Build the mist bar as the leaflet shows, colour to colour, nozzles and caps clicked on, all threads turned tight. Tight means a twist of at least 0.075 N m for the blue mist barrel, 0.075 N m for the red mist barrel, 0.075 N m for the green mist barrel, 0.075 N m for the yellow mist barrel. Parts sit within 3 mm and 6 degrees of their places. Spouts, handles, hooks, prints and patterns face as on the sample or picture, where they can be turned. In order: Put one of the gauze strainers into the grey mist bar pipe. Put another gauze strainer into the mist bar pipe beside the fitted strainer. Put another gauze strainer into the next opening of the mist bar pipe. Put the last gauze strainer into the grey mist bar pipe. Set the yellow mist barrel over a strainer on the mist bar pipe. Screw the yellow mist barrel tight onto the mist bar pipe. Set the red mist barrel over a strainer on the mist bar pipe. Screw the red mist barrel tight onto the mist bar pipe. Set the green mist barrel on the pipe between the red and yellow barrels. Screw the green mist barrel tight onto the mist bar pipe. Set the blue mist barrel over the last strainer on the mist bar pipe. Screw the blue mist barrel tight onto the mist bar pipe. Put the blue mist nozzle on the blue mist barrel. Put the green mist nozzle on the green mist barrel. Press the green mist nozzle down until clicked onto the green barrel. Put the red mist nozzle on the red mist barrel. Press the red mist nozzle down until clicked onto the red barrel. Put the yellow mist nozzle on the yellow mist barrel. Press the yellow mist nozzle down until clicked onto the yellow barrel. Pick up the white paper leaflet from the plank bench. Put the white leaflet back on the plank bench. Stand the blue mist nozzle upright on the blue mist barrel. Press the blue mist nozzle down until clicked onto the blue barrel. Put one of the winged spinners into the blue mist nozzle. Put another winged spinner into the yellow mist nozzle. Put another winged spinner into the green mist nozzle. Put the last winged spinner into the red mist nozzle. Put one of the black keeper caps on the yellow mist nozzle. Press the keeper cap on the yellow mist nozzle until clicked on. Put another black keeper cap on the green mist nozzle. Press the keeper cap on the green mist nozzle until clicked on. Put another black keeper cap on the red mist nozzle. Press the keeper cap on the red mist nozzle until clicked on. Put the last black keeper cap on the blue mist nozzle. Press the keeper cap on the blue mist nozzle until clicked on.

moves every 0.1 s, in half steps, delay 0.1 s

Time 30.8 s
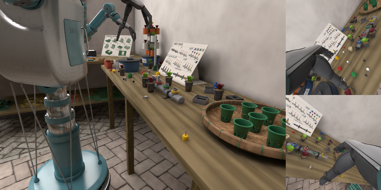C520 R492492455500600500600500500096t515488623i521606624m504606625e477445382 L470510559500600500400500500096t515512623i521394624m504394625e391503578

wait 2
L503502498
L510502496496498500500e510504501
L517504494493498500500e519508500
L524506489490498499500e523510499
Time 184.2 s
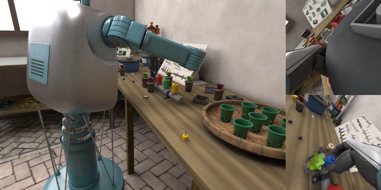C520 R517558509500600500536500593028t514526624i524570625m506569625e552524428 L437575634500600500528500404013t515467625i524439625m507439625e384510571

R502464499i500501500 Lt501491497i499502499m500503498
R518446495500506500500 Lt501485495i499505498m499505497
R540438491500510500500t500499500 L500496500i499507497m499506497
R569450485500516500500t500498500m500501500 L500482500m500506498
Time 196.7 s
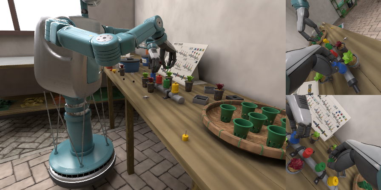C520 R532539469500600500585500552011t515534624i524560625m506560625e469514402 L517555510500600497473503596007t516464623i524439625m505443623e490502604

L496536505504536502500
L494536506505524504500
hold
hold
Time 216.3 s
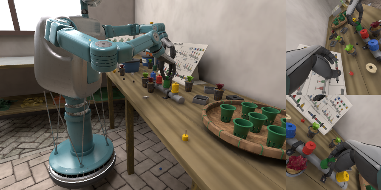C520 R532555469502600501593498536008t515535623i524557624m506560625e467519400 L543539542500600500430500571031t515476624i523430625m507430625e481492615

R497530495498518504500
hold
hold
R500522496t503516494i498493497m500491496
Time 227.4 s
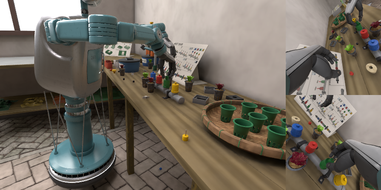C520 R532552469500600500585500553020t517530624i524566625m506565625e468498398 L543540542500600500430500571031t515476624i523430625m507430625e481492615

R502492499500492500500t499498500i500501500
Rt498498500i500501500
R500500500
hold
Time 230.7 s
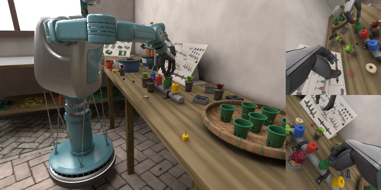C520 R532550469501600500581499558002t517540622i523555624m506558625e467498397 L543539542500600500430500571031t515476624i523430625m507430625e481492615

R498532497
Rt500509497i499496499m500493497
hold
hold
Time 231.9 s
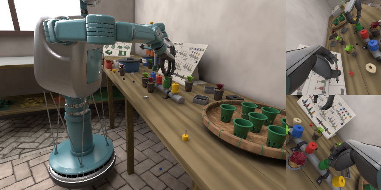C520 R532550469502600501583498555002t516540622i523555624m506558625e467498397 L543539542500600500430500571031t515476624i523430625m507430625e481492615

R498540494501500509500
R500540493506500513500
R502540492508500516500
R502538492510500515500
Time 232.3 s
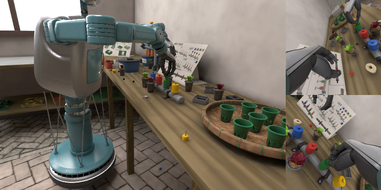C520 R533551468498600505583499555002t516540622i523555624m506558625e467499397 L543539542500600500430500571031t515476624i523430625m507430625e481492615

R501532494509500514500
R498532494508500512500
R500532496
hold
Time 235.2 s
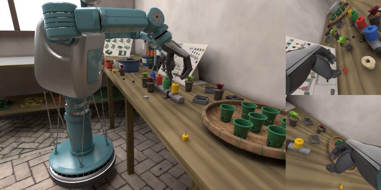C520 R534538406500600502600501493028t515525624i524568625m506568625e442493377 L543558542500600500430500571031t515476624i523430625m507430625e482499615

R504502398497530499500
R504504398497530499500
R503504396497532499500
R502504399497532499500e494496499
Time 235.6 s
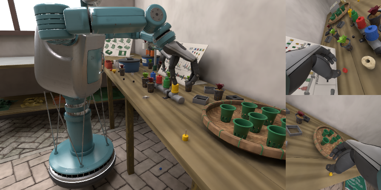C520 R534539387500600501596501473028t515525624i524568625m506568625e440494376 L543558542500600500430500571031t515476624i523430625m507430625e482499615

R503506404497530499500
R503504415497528499500
R501504450498518501500
R501500483
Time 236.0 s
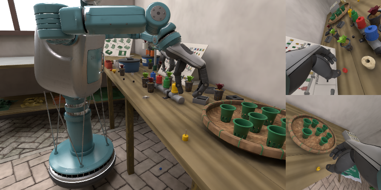C520 R535540364500600500587500450028t515525624i524568625m506568625e440494376 L543558542500600500430500571031t515476624i523430625m507430625e482499615

hold
hold
L500522500
L500544500
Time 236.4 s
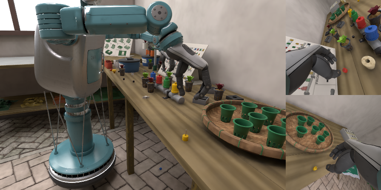C520 R535540363500600500586500449028t515525624i524568625m506568625e441494376 L543559541500600500430500572031t515476624i523430625m507430625e482499614

L500556500
L500556500
L500548500
L500536500
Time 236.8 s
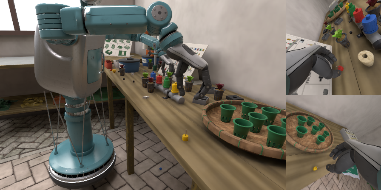C520 R535540364500600500586500449028t515525624i524568625m506568625e441494376 L543570542500600500430500572031t515476624i523430625m507430625e483504613

L500524500
L500514500
L500506500
hold
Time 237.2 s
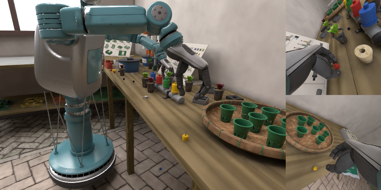C520 R535540364500600500586500449028t515525624i524568625m506568625e441494376 L543575542500600500430500572031t515476624i523430625m507430625e483506613

hold
hold
Lt500494500i500506500m500505500
L500502500t500488500i500511500m500511500
Lt500489500i500512500m500512500
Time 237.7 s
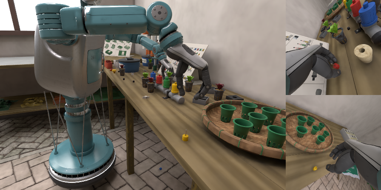C520 R535540364500600500586500449028t515525624i524568625m506568625e441494376 L543575542500600500430500571021t515471625i524435626m507435625e483506613

Lt500496499i500502499m500501499
Lt501491497i500503498m499502498
Lt501485495i499505498m499505497
Lt501489496
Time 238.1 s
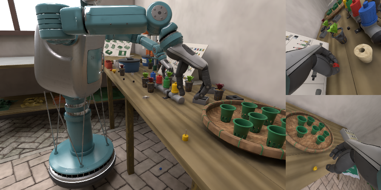C520 R535540364500600500586500449028t515525624i524568625m506568625e441494376 L543575542500600500430500571011t516465624i524439625m506439624e483506613

L500496500t500493498i499505499m500504499
L500482500e501486502
L500464500502498499500e499478503
L496440490500490500500e499472503
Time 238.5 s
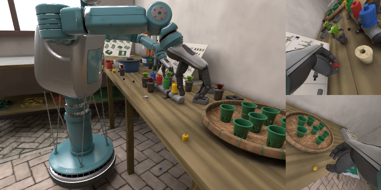C520 R535540364499600500586500449028t515525624i524568625m506568625e441494376 L543572542500600500430500571011t515465624i524439625m506439625e483504613

L493418478500482500500
L486414459500478500500
L477418438500476500500t500492497
L472428423500476500500t500490497i499505498m500505498
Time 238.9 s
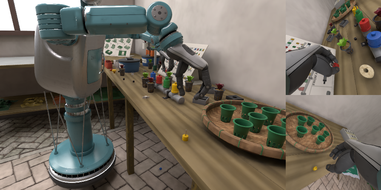C520 R535540364499600500586500449028t515525624i524568625m506568625e441494376 L541556535500600500421500561011t515465624i524439625m506439625e484498613

L470440412500478500500t501488496i499506498e539466442
L466456405500478500500m500506498e542464428
L466466401500476500500t501487496i499507498
L463476398500476500500
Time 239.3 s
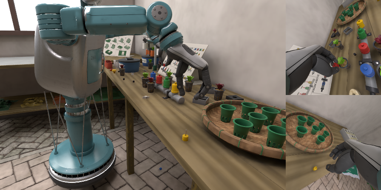C520 R535540364500600500586500449028t515525624i524568625m506568625e441494376 L533543513500600500411500545010t515465623i524440625m506439625e494490596

L463484398500478500500
L463494398500478500500e529486389
L466502405498478501500e520490393
L479514440
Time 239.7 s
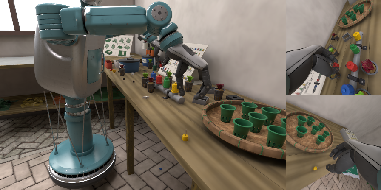C520 R535540364499600500586500449028t515525624i524568625m506568625e441494376 L525542492500600500404500529010t515465624i524440625m506439625e500487572

L492520479499496498500
L500516500
hold
hold
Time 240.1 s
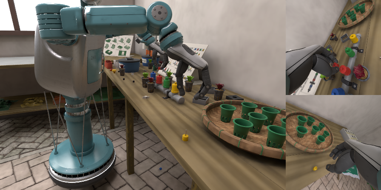C520 R535540364500600500586500449028t515525624i524568625m506568625e441494376 L524544489501600500404501527010t515465624i524440625m506439625e501489569

hold
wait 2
L498516501498500501500t502481493i498511496m499510495
L498532501496500500500t502479492i498512496m499511495
L498532501t502478491i497513495m500512495
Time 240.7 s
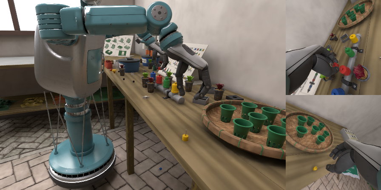C520 R535540364500600500586500449028t515525624i524568625m506568625e441494376 L524547489500600499404501527009t515464623i524440625m506440624e501491570

L498524501499502498500m500511495
L500518500500516500500
L501516502500530500500t503478491
L500514504500536500500
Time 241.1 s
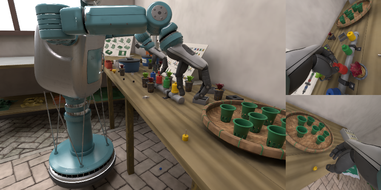C520 R535540364500600500586500449028t515525624i524568625m506568625e441494376 L524551489501600498405501532009t515464623i523440625m506440624e501493571

L499514503500536500500e496502531
L499518503498536501500
L499520503499534503500
L498518504501522502500
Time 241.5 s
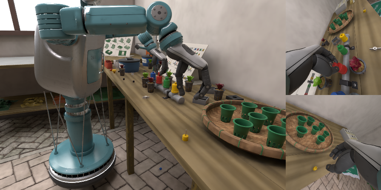C520 R534540364500600500586500449028t515525624i524568625m506568625e441494376 L524553489501600497419503559009t515464623i523440625m506440624e500494579

hold
hold
L497512502t501484494i498510496m500508497
L498508501502500503500t500494498i500504499m500503499
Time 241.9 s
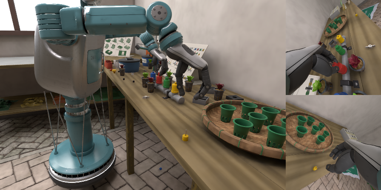C520 R534540364500600500586500449028t515525624i524568625m506568625e441494376 L524553489501600497423503564009t516464623i523439625m506440624e500495579

L498506501t500501500i500499500m500499500
R500500500 L497502499t500501500i500499500m500499500
Lt500502500i499498500m500498500
L497498499t500502500i500498500m500498500
L499494498503494501500t500503500i500498500m500498500
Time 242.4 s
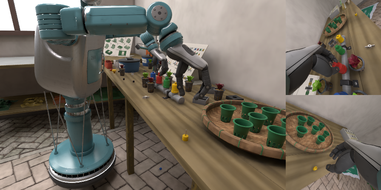C520 R535540364500600500586500449028t515525624i524568625m506568625e441494376 L524553490500600498423501564014t515466623i523436625m506437624e500494579

L501486497504488500500
L502482496504486500500
L502484499503488501500
L500492500500492500500t500502500
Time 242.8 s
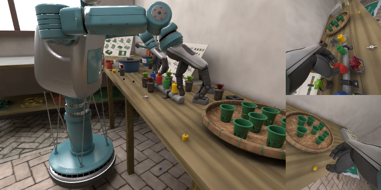C520 R534540364500600500586500449028t515525624i524568625m506568625e440494376 L524551489500600500419500558018t515468623i524435625m506436624e500493577

Lt500503501m501499501
hold
hold
Lt500496500i500505500m500505500
Lt500495500
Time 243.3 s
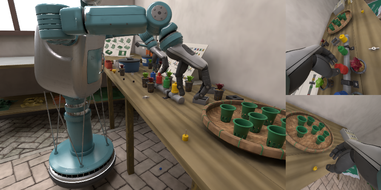C520 R535540364500600500586500449028t515525624i524568625m506568625e440494376 L524550489500600500417500556021t515471624i524435625m507435625e500492576

Lt500495500i500505500m500505500
L502500499t500496500i500504500m500504500
Lt500496499i500502499m500503499
Lt500496498
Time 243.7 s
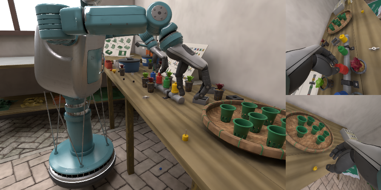C520 R535540364500600500586500449028t515525624i524568625m506568625e440494376 L525550489500600500417500556010t515466624i524440626m507440626e500492576

Lt500494498i500503499m500504498
Lt500496499
Lt500496500
Lt501496500i499502500m499504499
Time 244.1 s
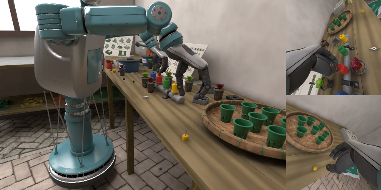C520 R535540364500600500586500449028t515525624i524568625m506568625e440494376 L525550489500600500417500556004t515462623i524444624m507441625e500492576

Lt501495499
Lt501495498i499502499m500505498
Lt501494498i500503499m500506498
L501506502t501496498i500501499m500505498
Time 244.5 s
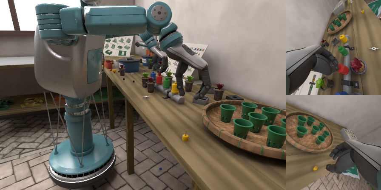C520 R535540364500600500586500449028t515525624i524568625m506568625e440494376 L525550489500600500417500556002t516460623i523445624m506442625e500492576

L498508501t500498499m500504498
L498510501501500502500t500499500i500499501m500503499
L499514503t500499500i500499501
L498520504t500497499i500501500m500504498
L498522504t500498499i500500499
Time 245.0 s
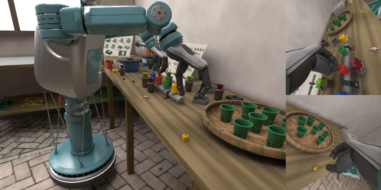C520 R534540364500600500586500449028t515525624i524568625m506568625e440494376 L525550489500600500417500556002t516460623i523445624m506442625e500492576

Lt500499500i500499500m500503499
Lt500498499
Lt500494498i500502500m499505498
Lt500493498m499506498
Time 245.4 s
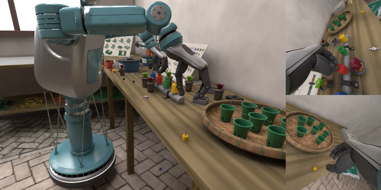C520 R534540364500600500586500449028t515525624i524568625m506568625e441494376 L524550489500600499417501556002t516461623i523445624m507441625e500492576

L500522504502500506500t500492497i499503499m500507497
L503524505502500511500
L503526505502500515500t500493498e501506497
L503530505502500515500e501508497
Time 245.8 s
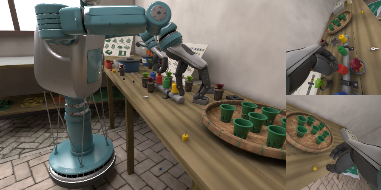C520 R534540364500600500586500449028t515525624i524568625m506568625e440494376 L525550489496600499417497556002t516460622i523445624m507441625e500492576

L502534506503500512500e502512499
L502538506504498510500
L499532506
L499532506502500503500
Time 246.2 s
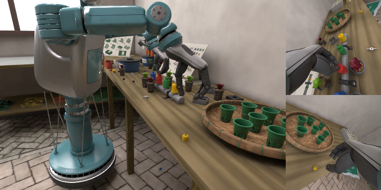C520 R534540364500600500586500449028t515525624i524568625m506568625e441494376 L525552489490599499417492556002t516461623i523446624m507442625e501493576

hold
hold
R503530498t500498500i500502500m500502500 L498524504504500500500t500493498i500502500m499506498
R503560498 L498516504503500498500t500498499i500498501m499502499
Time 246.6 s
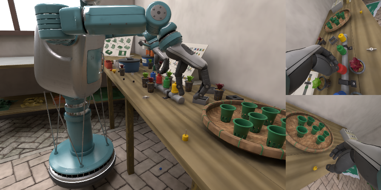C520 R534540364500600500586500449028t515525624i524568625m506568625e441495376 L525552489490599499418492556002t516461623i523446624m507442625e500493576

R502576499 L497510502502500496500t499507501i500491502m500495500
R501572502 L497504502502500496500t499513501i501487501m500490500
R501556502 L498500501503498493500t499514502i501486502m500490501
R500536500 L500492500502498492500i501490500m500494500
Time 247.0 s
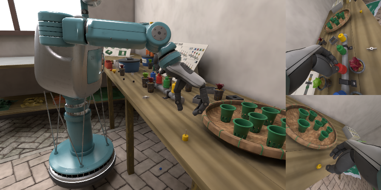C520 R534554363499600500586500449031t515524624i524570625m507570625e441499376 L525552489492600500417494556013t515466623i523439625m506437625e500493576

R500516500 L497478499i500497500
R500506500 L500464504t500501500
L515452519499502498500i500501500
L529446538i500501500
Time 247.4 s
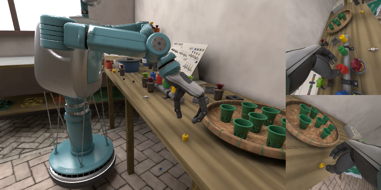C520 R535559363500600500586500449031t515524624i524570625m507570625e441500376 L525546490496600500417497555029t515475624i524431625m506431625e500489578

L542456563501500497500e484480553
L553472580501500497500e480490562
L558482584501500497500e477494564
L553486575501500497500
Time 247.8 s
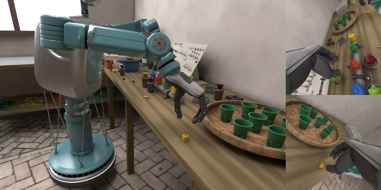C520 R535558364500600500586500449031t515524624i524570625m507570625e441500376 L535538504498600500417498556028t515475624i524432625m506431625e496486590

L532490546
L510498515
hold
hold
